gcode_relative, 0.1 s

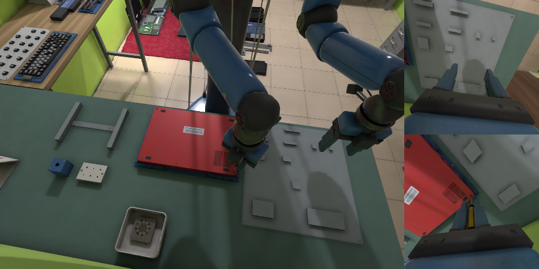R 543 82 102, 0 0 -100, 52 86 0, 18. L 473 337 136, 0 1 -100, 0 100 1, 63. Base. Camera 789 14 633, -51 -7 -86, -16 99 2

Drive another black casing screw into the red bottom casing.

T1 G91 G1 X0.3 Y0.2 Z0.0 A0.0 B0.0 C11.7 S0.5
